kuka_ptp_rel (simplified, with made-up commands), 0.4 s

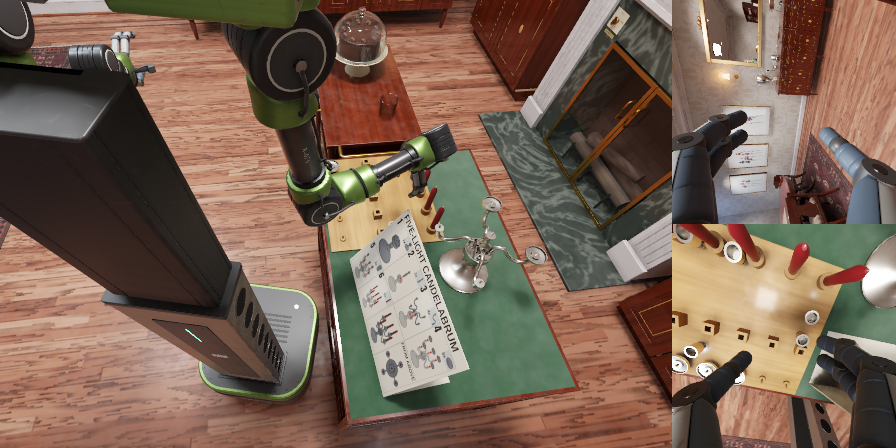R joints 54 1 98 39 -97 95, 358 -497 981, -3 -1 -100, -81 -59 3, 71, tips 0 -44 146, 12 43 147, -12 44 147. L joints 14 -19 140 0 -81 0, 502 326 1232, 95 24 -18, -17 -4 -98, 80, tips 0 49 146, 12 -48 147, -12 -48 147. Torso joints 824. Base. Camera -347 -345 1817, 53 5 -85, 12 -99 2

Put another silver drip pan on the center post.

R: PTP_REL {A1 -11.04, A2 -7.24, A3 2.22, A4 0.19, A5 8.43, A6 2.59}
R: GRIP(71.6)
L: GRIP(79.9)
